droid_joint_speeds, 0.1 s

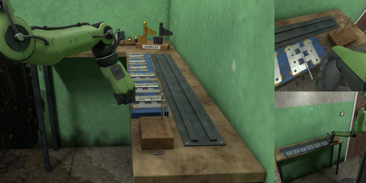R joints -3 16 92 -80 114, 433 -304 44, 38 32 -87, -21 -88 -42, 0, tips 17 37 106, 19 53 108, 6 43 74, -10 41 66. Torso joints 920. Base. Camera -254 -796 406, 78 50 -37, 54 -84 0

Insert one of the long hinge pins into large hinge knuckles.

[-0.13, 0.10, 0.12, 0.42, -1.54, 1.00, 0.000, 0.013, 0.000, 0.000, 0.000, 0.000, 0.000, 0.000, 0.000, 0.000, 0.000, 0.000, 0.000, 0.000, 0.000, 0.00]
